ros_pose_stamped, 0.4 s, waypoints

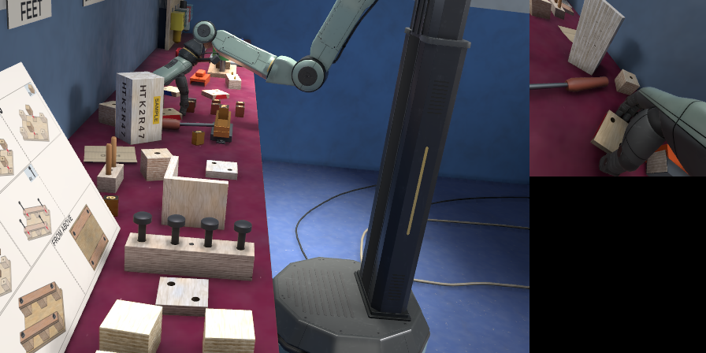R 640 -39 19, 0 0 -100, 86 52 0, 85, tips 19 4 149, 27 108 150, 5 108 150, -16 109 145. Base. Camera 429 1662 478, -6 -93 -35, -99 2 11
pose: {position: {x: 0.6401, y: -0.0392, z: 0.0191}, orientation: {x: -0.492, y: -0.871, z: 0.001, w: 0.000}}
gripper: {position: 0.0850}
thumb: {thumb_x: 0.0195, thumb_y: 0.0043, thumb_z: 0.1489}
index: {index_x: 0.0272, index_y: 0.1083, index_z: 0.1501}
middle: {middle_x: 0.0053, middle_y: 0.1085, middle_z: 0.1498}
ring: {ring_x: -0.0161, ring_y: 0.1089, ring_z: 0.1454}
base: {forward: 0.0000, left: 0.0000, turn_left: 0.000}

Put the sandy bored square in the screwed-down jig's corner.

pose: {position: {x: 0.6401, y: -0.0392, z: 0.0193}, orientation: {x: -0.492, y: -0.871, z: 0.001, w: 0.000}}
gripper: {position: 0.0641}
thumb: {thumb_x: 0.0195, thumb_y: 0.0155, thumb_z: 0.1489}
index: {index_x: 0.0271, index_y: 0.0966, index_z: 0.1501}
middle: {middle_x: 0.0053, middle_y: 0.0963, middle_z: 0.1498}
ring: {ring_x: -0.0161, ring_y: 0.0967, ring_z: 0.1454}
